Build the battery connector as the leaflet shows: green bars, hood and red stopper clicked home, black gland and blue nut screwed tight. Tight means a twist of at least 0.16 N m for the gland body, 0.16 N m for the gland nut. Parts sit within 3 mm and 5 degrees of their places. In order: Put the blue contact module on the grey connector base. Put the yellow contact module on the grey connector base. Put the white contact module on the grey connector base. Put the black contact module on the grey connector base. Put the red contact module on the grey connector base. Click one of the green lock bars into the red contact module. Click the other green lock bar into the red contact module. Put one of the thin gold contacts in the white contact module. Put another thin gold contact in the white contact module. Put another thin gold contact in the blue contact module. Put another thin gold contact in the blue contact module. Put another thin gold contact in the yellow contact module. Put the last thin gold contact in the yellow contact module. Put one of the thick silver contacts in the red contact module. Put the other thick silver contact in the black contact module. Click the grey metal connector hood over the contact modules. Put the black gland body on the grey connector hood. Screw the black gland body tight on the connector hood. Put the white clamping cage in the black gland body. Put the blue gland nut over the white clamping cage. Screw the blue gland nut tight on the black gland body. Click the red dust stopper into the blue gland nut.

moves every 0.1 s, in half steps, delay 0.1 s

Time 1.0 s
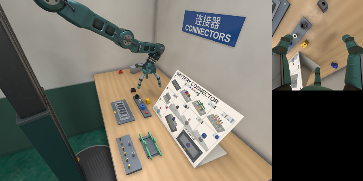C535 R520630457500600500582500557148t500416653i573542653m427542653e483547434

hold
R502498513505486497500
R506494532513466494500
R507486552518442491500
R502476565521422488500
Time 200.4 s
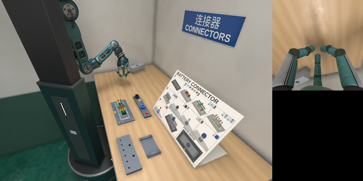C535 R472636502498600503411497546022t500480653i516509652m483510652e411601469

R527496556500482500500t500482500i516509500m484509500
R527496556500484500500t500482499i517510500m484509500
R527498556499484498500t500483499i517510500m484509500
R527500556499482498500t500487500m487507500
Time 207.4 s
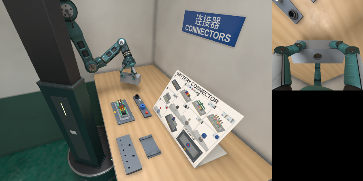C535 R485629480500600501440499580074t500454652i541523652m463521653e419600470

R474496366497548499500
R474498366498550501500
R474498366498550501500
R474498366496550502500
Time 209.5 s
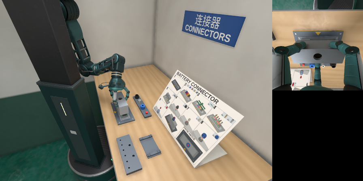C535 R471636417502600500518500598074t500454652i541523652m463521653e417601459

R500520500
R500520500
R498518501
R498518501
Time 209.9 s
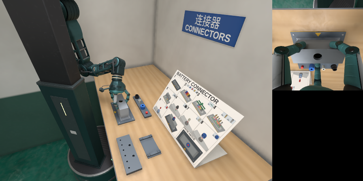C535 R471640417502600500518500598074t500454652i540523652m463521653e415601460

R500514500
R500508500
hold
R499500498
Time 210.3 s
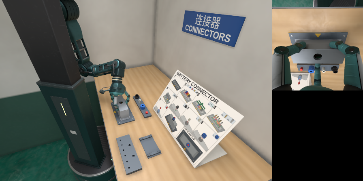C535 R471643417502600500518500598073t500454652i540523652m463521653e414601460

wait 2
Rt500499500i500500501m501499499
Rt500499500i500500501m501500500
R499488498i501500500m499500500
R500474500t500498500i501501499
R500462500t500498500i502501499m499501500
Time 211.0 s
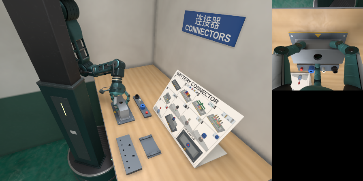C535 R471642417502600500518500598076t500453652i541524653m461522653e414601460

R505462502t500497500i503502500m498501500
R527476510t500493500i506504500m491505499
R547492520t500494500i504502500
R543504517m494503499
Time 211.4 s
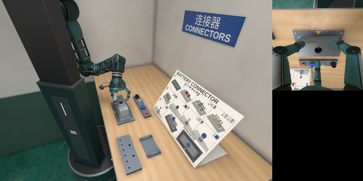C535 R473636417502600500518500598083t500450652i544526652m459524653e418601459

R528510509
R511510504t500500501
R503508501
R498510501
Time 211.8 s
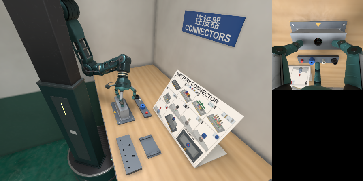C535 R480637420502600500518500598092t500446652i546527652m453527652e422600458

R500514500i501500501
R500518500
R500522500
R500524500
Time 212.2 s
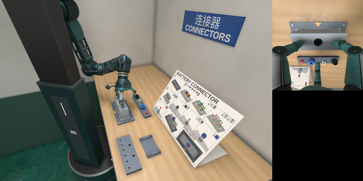C535 R479638420501600500518500598091t500446653i547527651m453527652e423599458

R500524500
Rt500499500
Ri501500503
R498514501
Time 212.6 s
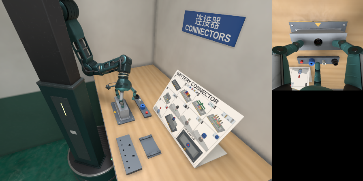C535 R480638420501600500519500598092t500446652i547527651m453527652e423599458

R498504501
R498488501
R498476501
R498478501
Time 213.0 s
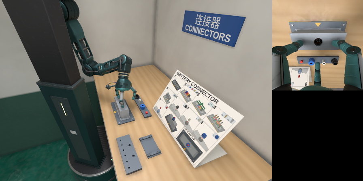C535 R480637420501600501518499598093t500445652i547527654m453527652e423600458

Ri499500499
hold
hold
R506498508500496500500t500503500i499499499m503499500
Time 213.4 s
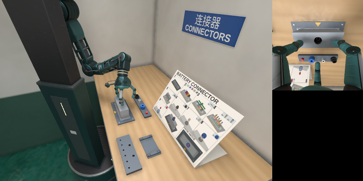C535 R479634420502600500518500598092t500445653i547527653m453527652e423600458

R510494517500492500500t500508500i494497499m507496500
R516494528500486500500t500512500i490494500m511494500
R520498533500484500500t500512500i490494500m510494500
R522502536500482500500t500512500i490494500m510494500
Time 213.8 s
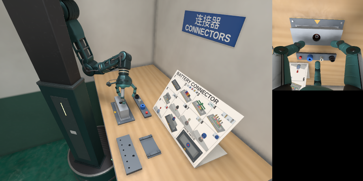C535 R481634423502600500513500599079t500452653i542524652m459524652e424599458

R523504535500482500500t500512500i489494500m510494500
R522508536501482502500t500512500i489494500m510494500
R522508536501482502500t500511500i489494500m510494500
R522508536500482500500t500505500i495497500m504498500
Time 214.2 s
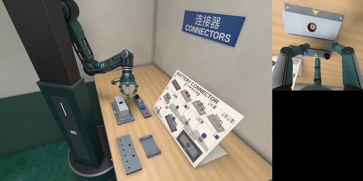C535 R486634430501600500500500600050t500468653i530517653m471517652e424599460

R522508536500482500500t500504500i495497500m504498500
R522510536500482500500t500503499i496498499m503498499
R522512536500484500500t500510496i488493495m512493495
R521512534500484500500t500502499i498499499m502499499
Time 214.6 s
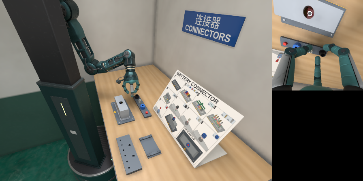C535 R491636438501600500487500599036t500475652i523513653m476514652e426599462

R521514534500484500500t500507498i491495497m509495497
R520516533500484500500t500495503i505503503m496502503
R520520533500484500500t500496502
R518524529500484500500
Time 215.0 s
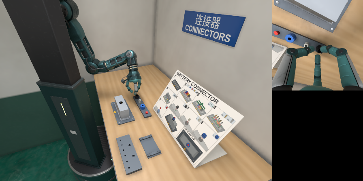C535 R495639445500600500475501597021t500481651i515509650m484509650e427599464

R516526524500488500500
R510524515500492500500t500499500
R504518509
R501510502
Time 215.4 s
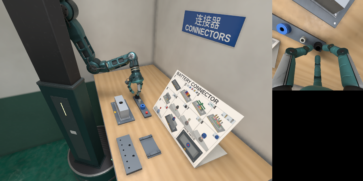C535 R498644450500600499467501594032t500476653i521512653m479512653e428599465

R500504500
hold
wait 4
R498506501
R499510503
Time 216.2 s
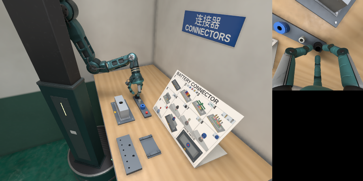C535 R499646450500600499466501594033t500475652i521512653m479512653e427599465

R499510503
R500510500
R499516498
R500522500
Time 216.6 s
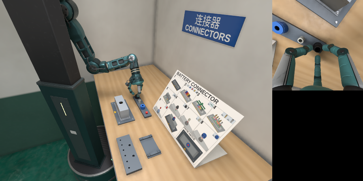C535 R499648451500600499466501594033t500475652i521512653m479512653e427599465

R500518500
R500510500
R500504500
hold
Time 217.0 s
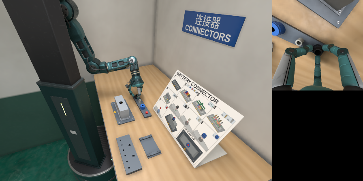C535 R498651451500600499466501594033t500475652i521512653m479512653e427599465

hold
hold
Rt500505500i495497500m505497500
hold
Rt500505500i495497500
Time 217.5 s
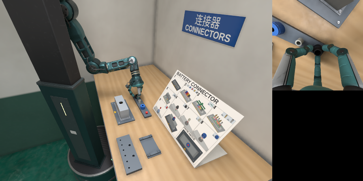C535 R498651451500600499466501594028t500478653i520511653m481511653e427599465

Rt500505500i495497500m505497500
Rt500505500i495497500m502499500
Rt500502499i496497498m504498498
Rt500508496i488493493m511494494
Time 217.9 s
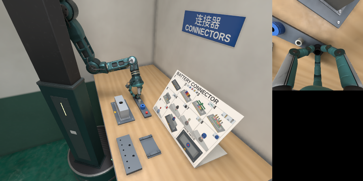C535 R498651451500600499466501594021t500481653i516509654m483510654e427599465

Rt500513493i482490489m518490489
Rt500515492i480489488m520489488
hold
hold
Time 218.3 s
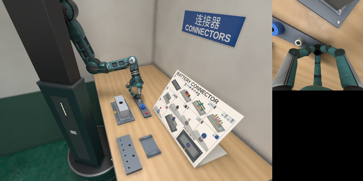C535 R498651451500600499466500594019t500483652i515509653m484509652e427599465

R500496500t500513494
R500484500500498500500e500484500
R500468500e500466500
R500454500e500454500
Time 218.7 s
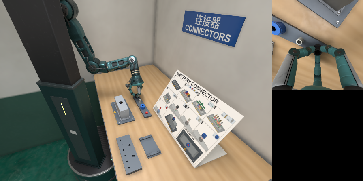C535 R499649451500600499465500594019t500483652i515509653m484509653e427598465

R499446498e502454499
R500448500e502456499
R500454500e502458499
R500458500e500458500
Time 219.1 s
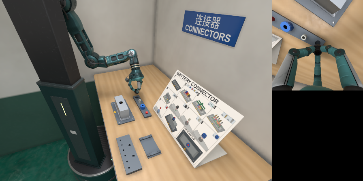C535 R498638451500600500465500594019t500483652i515509653m484509653e427589465

R500458500e500458500
R500460500e500458500
R500470500e500458500
Re500474500
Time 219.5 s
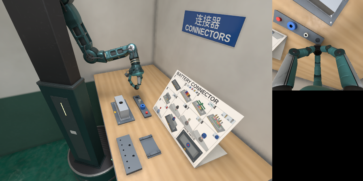C535 R499630451500600499465500594019t500483652i515509653m484509653e427580465

Ri480490488m520489488
Ri480490488m520489488
Ri480490488m520489488
Ri480490488m520489488
Ri480490488m520489488
